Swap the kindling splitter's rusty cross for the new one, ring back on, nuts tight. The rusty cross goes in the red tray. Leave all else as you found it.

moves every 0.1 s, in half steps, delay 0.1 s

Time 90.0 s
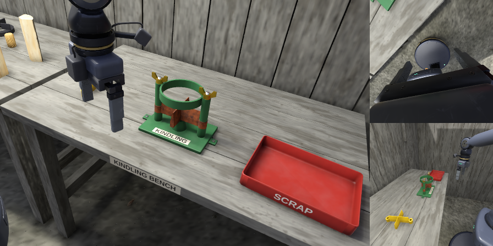C537 R465582362499600500564500423110e393492331

hold
B503498500
B512492500
B523484500
B533476500
B540471501
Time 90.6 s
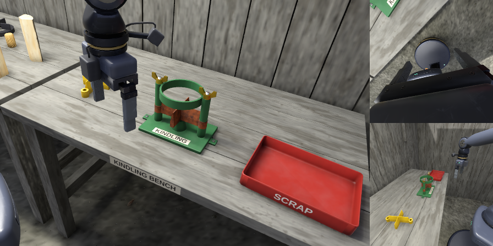C537 R473582363500600500564500423110e399492331

B546467501
B549465500
B548466500
B545468501
B541471501
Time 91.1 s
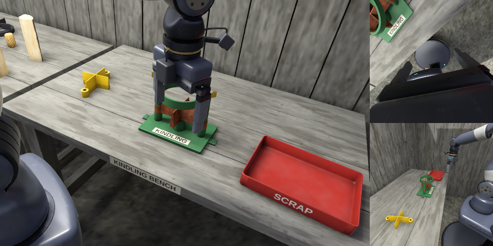C537 R505582365499600500564500423110e430492334

B532477500
B522484500
B510493500
hold
hold
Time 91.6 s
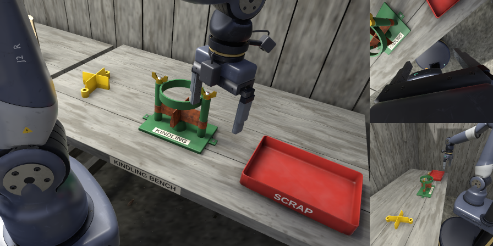C537 R521583367499600500564500423110e449492335

hold
hold
R502498521500508500489
R501498547500518500466
R502498575500532500500
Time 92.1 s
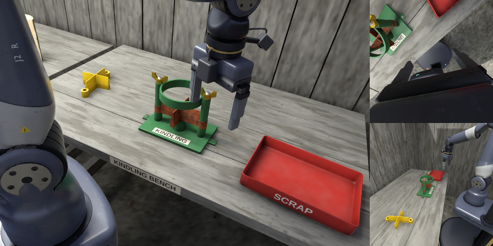C537 R520582370499600500561500421099e449492336

R503498597500546500460
R503498611503556499466
R503498611503560499465
R502498608502558501500
R502498604502552501500
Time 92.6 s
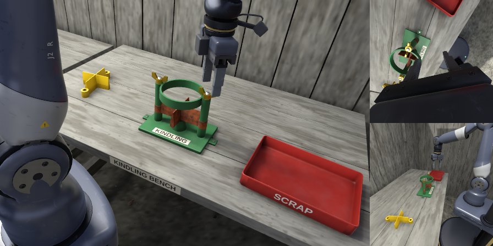C537 R521582397500600499518499402054e458494345

R503498582503536499500
R503498554503520499500
R500498524500510500500
R500500504
hold
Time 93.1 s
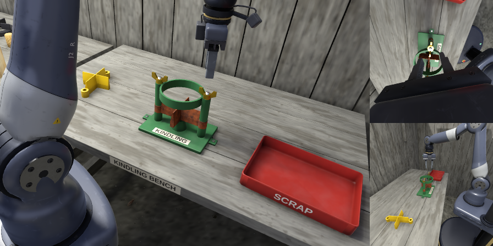C537 R521582414500600499494499400042e465498356

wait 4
R499496497
hold
R499498497
hold
hold
R503516499
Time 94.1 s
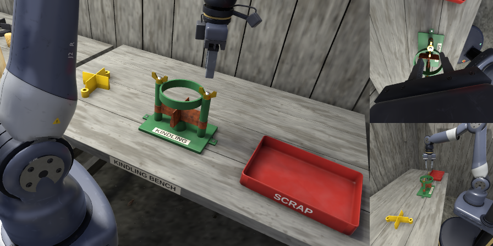C537 R521582413500600499494499400042e464498355

R504532500502502501500
R504548500
R504556500
R503556499
R501548498
